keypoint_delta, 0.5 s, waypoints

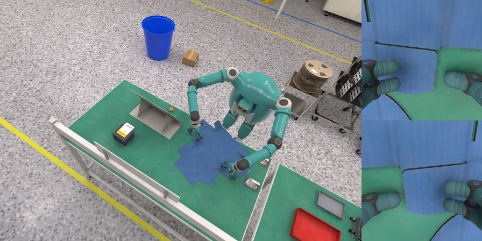R 262 1458 883, 14 98 -17, 62 -22 -75, 47, tips 0 -32 129, 12 32 130, -12 32 130. L 491 1457 600, -14 97 18, 61 23 -76, 48, tips 0 33 129, 12 -32 130, -12 -32 131. Base. Camera 1464, 8 81 58, 99 -10 0

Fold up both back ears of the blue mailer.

R507501493497501503502499496t500499501i500501500m500501500 L494501509502501496497499502t500500501i500500500m500500500
